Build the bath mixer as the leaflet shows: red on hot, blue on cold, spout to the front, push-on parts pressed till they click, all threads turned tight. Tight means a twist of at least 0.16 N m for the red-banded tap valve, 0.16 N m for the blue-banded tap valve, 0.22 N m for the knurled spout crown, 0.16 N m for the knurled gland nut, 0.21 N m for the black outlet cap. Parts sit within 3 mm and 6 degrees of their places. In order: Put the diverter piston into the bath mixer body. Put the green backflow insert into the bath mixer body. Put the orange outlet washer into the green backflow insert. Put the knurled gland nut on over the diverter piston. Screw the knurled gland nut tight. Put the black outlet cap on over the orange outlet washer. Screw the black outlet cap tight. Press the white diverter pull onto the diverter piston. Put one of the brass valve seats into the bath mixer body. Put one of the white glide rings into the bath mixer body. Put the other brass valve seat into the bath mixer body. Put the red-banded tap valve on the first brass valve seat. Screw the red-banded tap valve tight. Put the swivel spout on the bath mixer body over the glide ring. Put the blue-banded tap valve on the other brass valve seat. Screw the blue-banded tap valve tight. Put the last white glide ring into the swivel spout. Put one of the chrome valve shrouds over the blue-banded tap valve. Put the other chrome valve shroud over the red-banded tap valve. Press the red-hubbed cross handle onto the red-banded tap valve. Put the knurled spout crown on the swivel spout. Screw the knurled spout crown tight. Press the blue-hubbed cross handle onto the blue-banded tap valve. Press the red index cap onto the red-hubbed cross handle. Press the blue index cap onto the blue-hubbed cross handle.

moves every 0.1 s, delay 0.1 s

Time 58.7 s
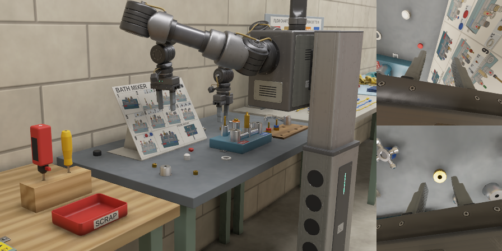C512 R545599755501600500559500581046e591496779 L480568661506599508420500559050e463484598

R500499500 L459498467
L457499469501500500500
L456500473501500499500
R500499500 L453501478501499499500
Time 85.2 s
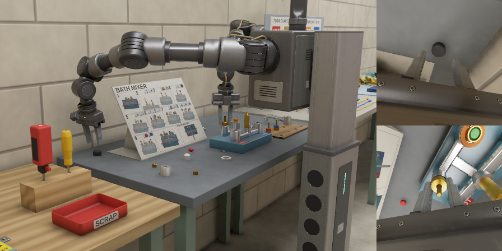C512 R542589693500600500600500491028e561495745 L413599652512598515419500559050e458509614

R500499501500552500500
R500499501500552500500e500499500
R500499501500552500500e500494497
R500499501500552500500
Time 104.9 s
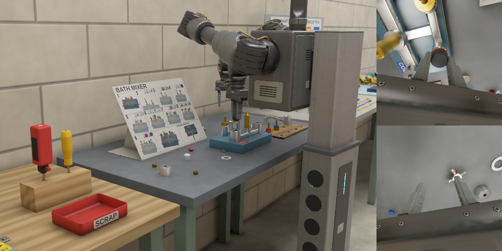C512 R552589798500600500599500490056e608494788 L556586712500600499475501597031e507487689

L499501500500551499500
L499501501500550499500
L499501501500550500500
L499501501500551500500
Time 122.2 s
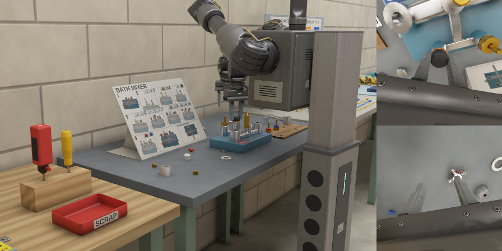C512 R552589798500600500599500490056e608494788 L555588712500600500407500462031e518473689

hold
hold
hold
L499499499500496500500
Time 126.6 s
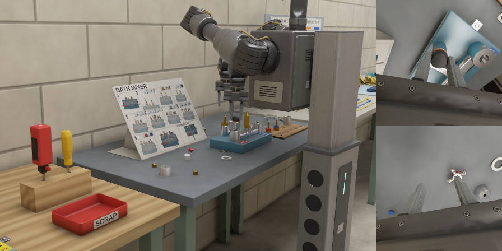C512 R552589798500600500599500490056e608494788 L556588712499600500591500459030e510484690

L500499500499552499500
L500499500499552499500
L500499500499553499500
L500499500500487500500
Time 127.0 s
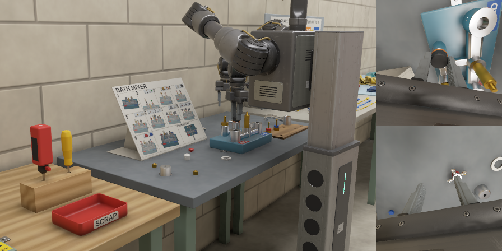C512 R552589798500600500599500490056e608494788 L556588712500600499538499408032e512481689

hold
hold
hold
hold
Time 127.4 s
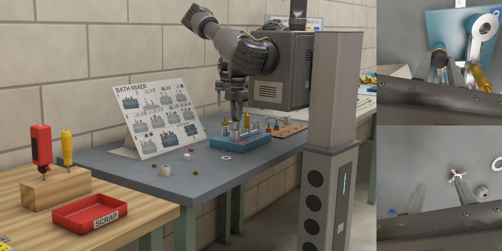C512 R552589798500600500599500490056e608494788 L556588712500600499556500417030e511482689

L500499500500505500500
L500499500500509500500
Le504496500
hold
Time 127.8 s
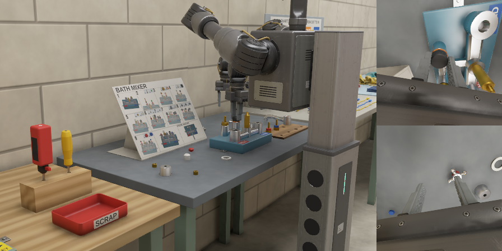C512 R552589798500600500599500490056e608494788 L556588712500600499551499414030e511481689

hold
hold
L500499500500502500515
hold
hold
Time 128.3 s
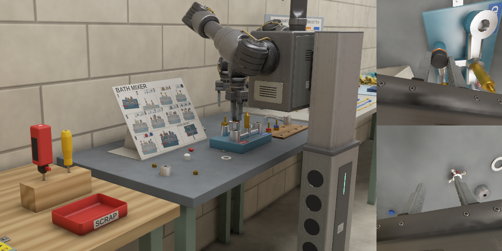C512 R552589798500600500599500490056e608494788 L556588712500600499550499414034e512481689

hold
hold
hold
L499494500
L499485500501500500500
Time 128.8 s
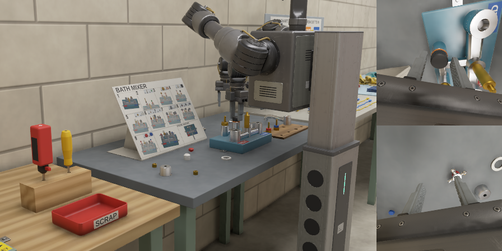C512 R552589798500600500599500490056e608494788 L556588712500600499549499413045e512480689

L490481501501500500497
L473484502
L459489501500499500500
L453494497500498500500
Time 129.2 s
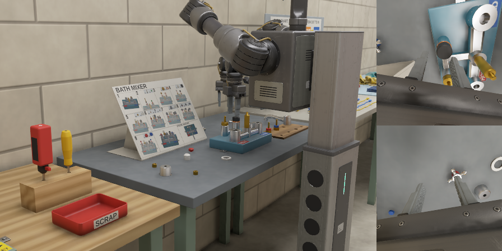C512 R552588798500600500599500490056e608494788 L550581712500600500549500413042e508476685

L453498491500498500500
L455500484
L459502477500498501500e472498472
L463504470e472499470
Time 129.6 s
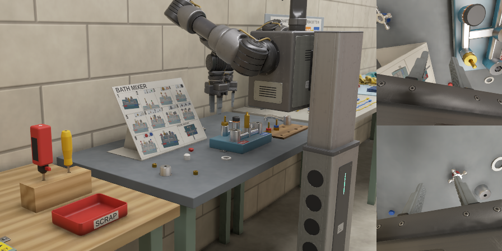C512 R552589798500600500599500490056e608494788 L528581708500600500552500414042e490475671

L469506466500499500500e474502470
L475509464500499500500
L481510468500498500500
L488511477
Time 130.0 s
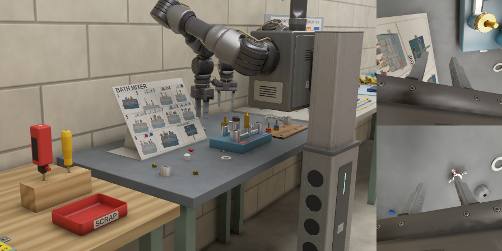C512 R552589798500600500599500490056e608494788 L516584695500600501553501415042e482476661

L495509487
L499504495
hold
hold
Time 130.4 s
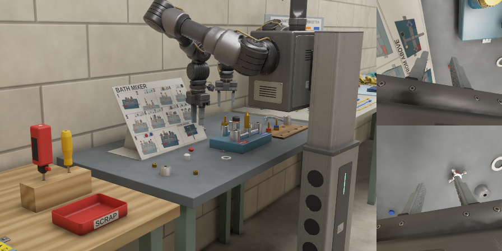C512 R552589798500600500599500490056e608494788 L513588689500600501554501416042e477479656

hold
B497500500
B487500500
B473500500
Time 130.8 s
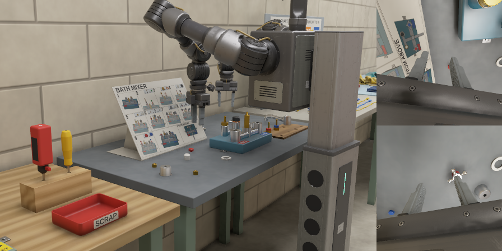C512 R552589798500600500599500490056e608494788 L513588688500600500554500416042e477479656

B460500500
B450500500
B443500500
B441500500
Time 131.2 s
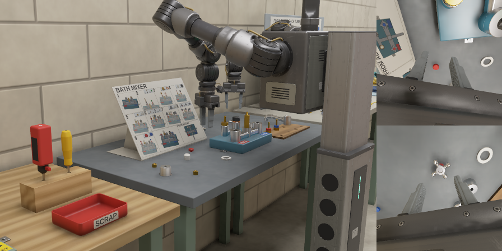C512 R564589786500600500599500490056e620494776 L524588677500600500554500416042e489479645

B442500500
B447500500
B455500500
B466500500
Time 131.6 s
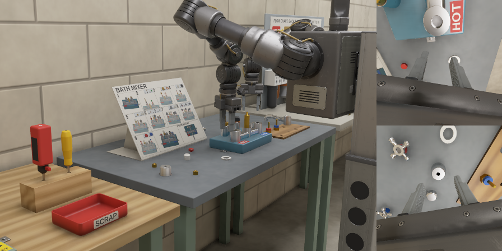C512 R582588768500600501599500490056e638494759 L542588659500600501554501416042e507479627

B480500500
B493500500
hold
hold
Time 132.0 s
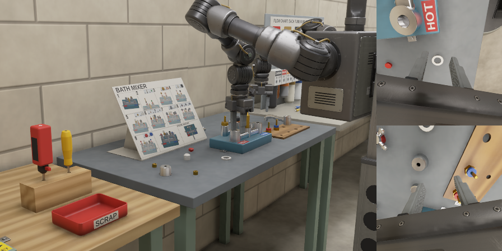C512 R589588761500600501599500490056e645494752 L550587652500600501554501416042e514479620

hold
hold
hold
hold
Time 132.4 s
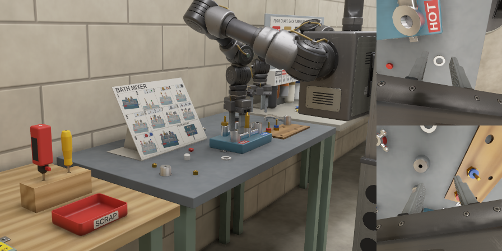C512 R589589761500600500599500490056e644494752 L549588652500600500554500416042e514479620

hold
R500507508 L489499497
R502514516 L478499493
R503518528 L465499490e479512468
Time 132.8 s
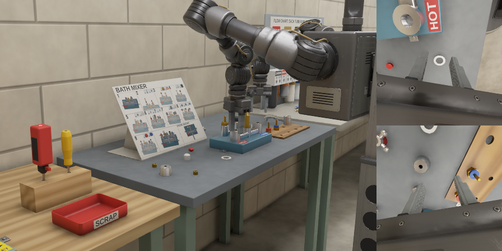C512 R589591764500600500599500490056e644497752 L546588652500600500554500416042e511479616

R502517541 L455500488e477514461
R502514546e489523498 L451502487500499500500e479515459
R503511546e486527496 L450503486e482517460
R503513532e486525494 L451504486
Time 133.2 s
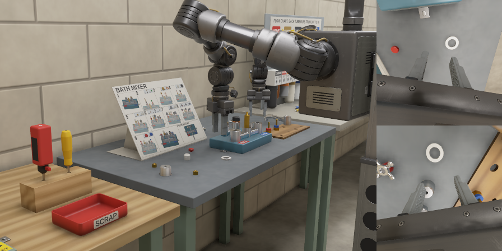C512 R590598781500600500599500490056e639506751 L527588647500600501555500416042e502486599

R502514517e490520496 L451506486e489516470
R501509506 L454511487500499500500e490521474
L458515488e492521480
L472518492e496515493
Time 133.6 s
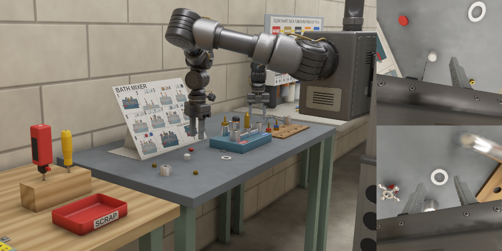C512 R591603788500600500599500490056e636512750 L508592642501600500555500417042e498492589

L487518496e498512501
L497511500
hold
hold
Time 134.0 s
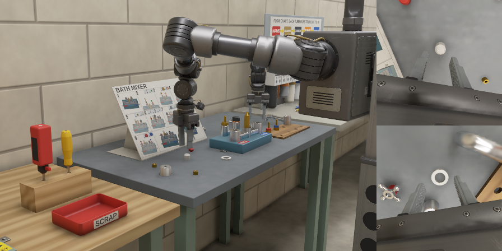C512 R591603788500600500599500490056e636512750 L500599640500600500556500417042e496497587

hold
L501505501
L502512502
L502517501
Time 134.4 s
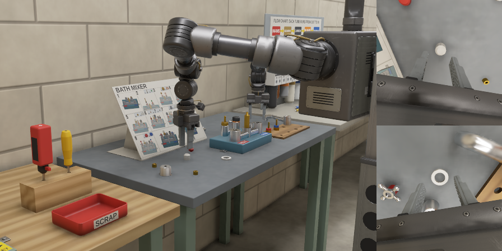C512 R591603788500600501599500490056e636512750 L501600640500600501556500417042e496498588

L501519500e498518502
L501518500e498521501
L500515500e498516499
L500507500e499508499
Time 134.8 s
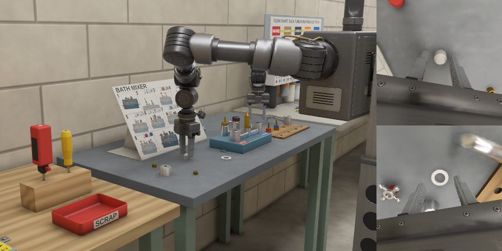C512 R591603788500600500599500490056e636512750 L501608641500600500555500417042e496505589

L500501500
hold
L500499500500500500473
hold
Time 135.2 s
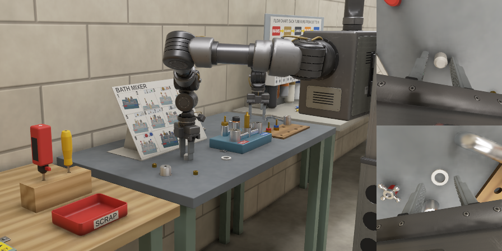C512 R591603788500600500599500490056e636512750 L501610641500600500556500417042e495507589

hold
R500499500
hold
hold
L502489501500500500490
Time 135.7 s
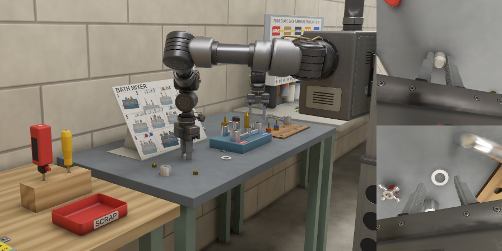C512 R591603788500600500599500490056e636512750 L501610641500600500556500417023e495507589

L504478504
L510468514
L517464523
L523465531
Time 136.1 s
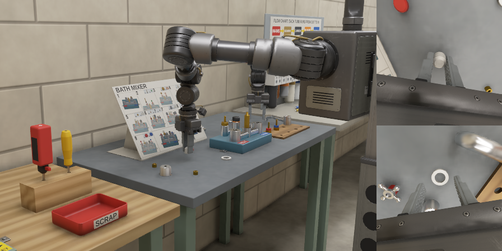C512 R591603788500600501599500490056e636512750 L504601645500600501556501417023e497500593

L525469534
L526471536
L527473536
L528476537e518483537
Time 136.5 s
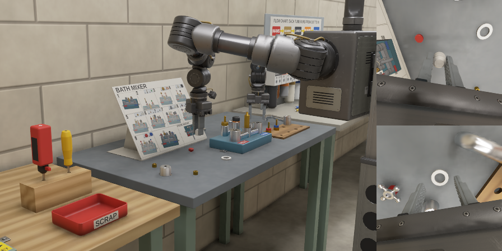C512 R591603788500600500599500490056e636512750 L515587659500600500556500417023e502493607

L528477539
L529479539
L529480540
L529482539
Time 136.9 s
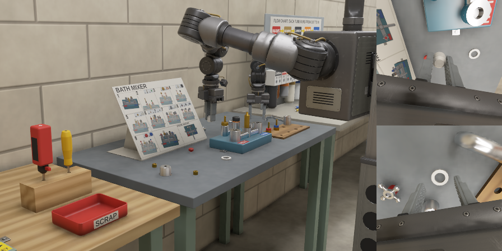C512 R591603788500600500599500490056e636512750 L528578676500600500556500417023e512487623

L529485539e532484536
L525491534e530486531
L519497527
L511505515
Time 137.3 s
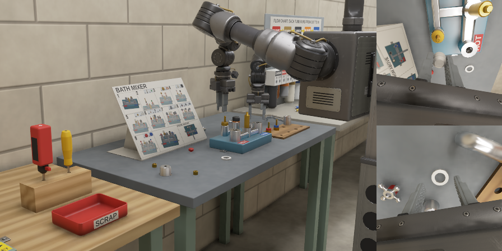C512 R591603788500600500599500490056e636512750 L539573690500600500556500417023e522483634

L503511504
L499508499
hold
hold
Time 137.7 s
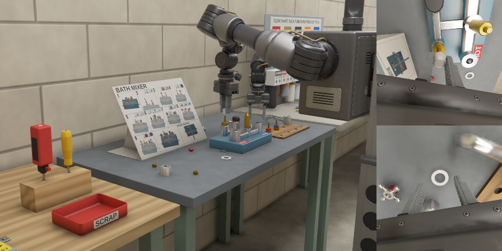C512 R591603788500600500599500490056e636512750 L541577694500600500556500417023e525485638

hold
hold
L499499500
L499500500
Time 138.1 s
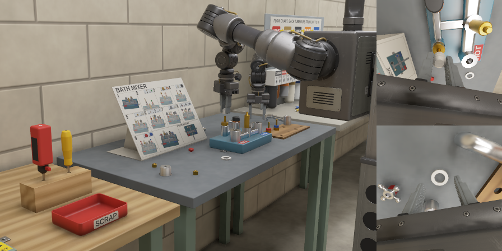C512 R591603788500600500599500490056e636512750 L542577694500600500556500417023e525485638

L499501500
L500503501
L500504500
L500504500
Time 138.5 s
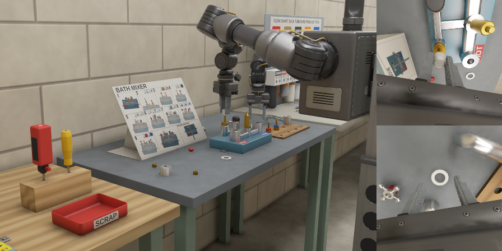C512 R591603788500600500599500490056e636512750 L541578694500600500556500417023e525486638

L500503500
L500502500
L500502499
L500504499
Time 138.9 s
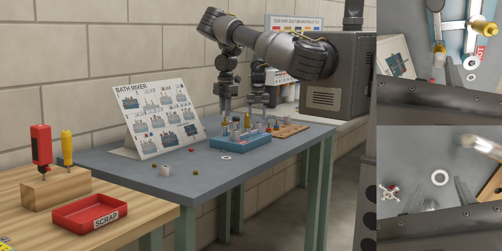C512 R591603788500600500599500490056e636512750 L541579694500600500556500417023e525487639

L500505500
L500504501
L500504500
L500503499
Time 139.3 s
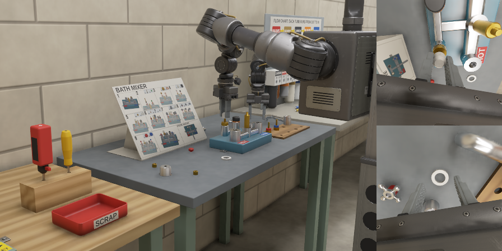C512 R591603788500600500599500490056e636512750 L541582694500600500556500417023e525488639

L500503500
L500503500
hold
hold
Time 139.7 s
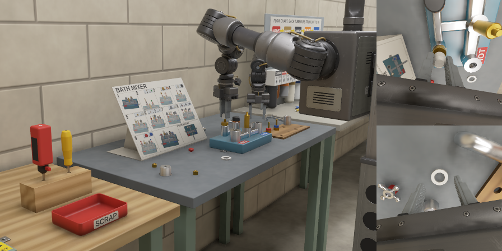C512 R591603788500600501599500490056e636512750 L542582694500600501556500417023e524489639

L500505500
L500506500
L500508500
L500509500
L500511500
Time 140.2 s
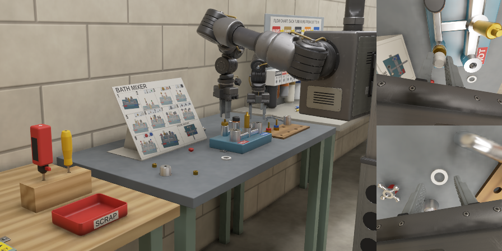C512 R591603788500600501599500490056e636512750 L542582694500600501556501417023e524489639

L500512500
hold
hold
L499508500
L499505500
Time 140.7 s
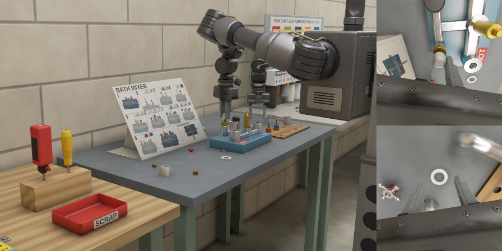C512 R591603788500600501599500490056e636512750 L542582694500600501556501417023e525489639

L500502500
L500499500
L500498500
hold
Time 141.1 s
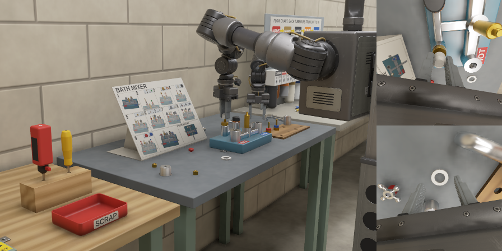C512 R591603788500600500599500490056e636512750 L541582694500600500556500417023e524489639

hold
hold
hold
L500499500500500500514
hold
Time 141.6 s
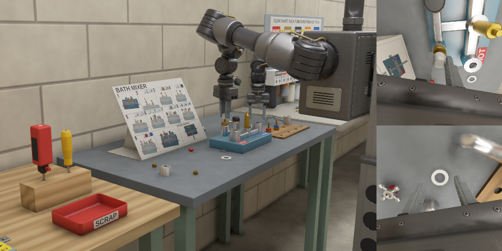C512 R591603788500600500599500490056e636512750 L541582694500600500556500417023e524489639

hold
hold
hold
hold
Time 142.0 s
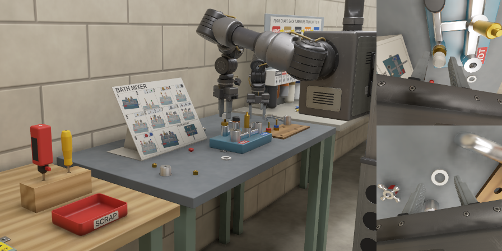C512 R591603788500600500599500490056e636512750 L542582694500600500556500417037e524489639

L500493500
L500482499
L492479490
L478486474
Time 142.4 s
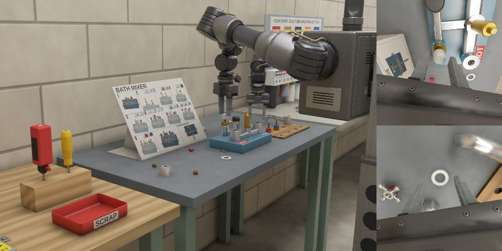C512 R591603788500600500599500490056e636512750 L541577694500600501555500417037e525487638

L467495463
L463501459
L464504459
L465505459
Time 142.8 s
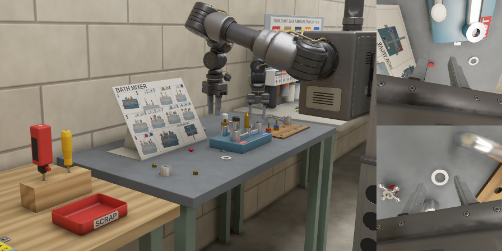C512 R591603788500600500599500490056e636512750 L527576678500600501556501417037e514484625

L465506459
L465507459e483501461
L465508459
L466508460
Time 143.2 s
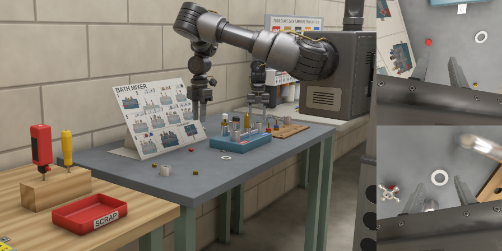C512 R591603788500600500599500490056e636512750 L511579661500600501556500417037e504485607

L465509460
L465510460
L466511461
L466512460
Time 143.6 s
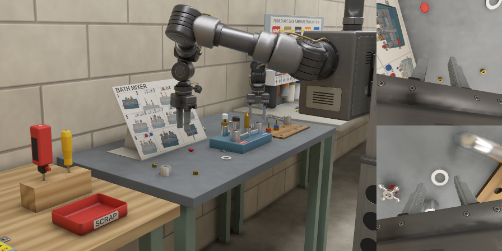C512 R591603788500600500599500490056e636512750 L496584644500600501556500417037e499488590

L466513460e494517465
L466515461
L467517463
L468520464
